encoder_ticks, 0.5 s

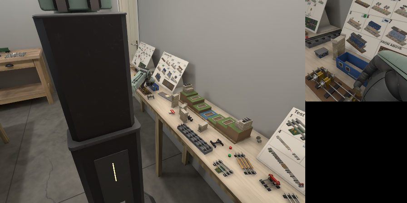R joints 47 27 71 10 -53 30, 630 -480 55, 47 18 -87, 36 -93 0, 25, tips 20 25 149, 20 84 150, 8 53 78, -13 51 69. Torso joints 713. Base. Camera -668 50 692, 79 -36 -50, -43 -90 -1
2583,2357,2857,2164,1445,2385,25,20,25,149,20,84,150,8,53,78,-13,51,69,713,0,0,2048

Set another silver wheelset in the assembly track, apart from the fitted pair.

2579,2356,2824,2158,1484,2388,10,20,30,148,20,80,149,8,53,82,-13,50,72,713,0,0,2048
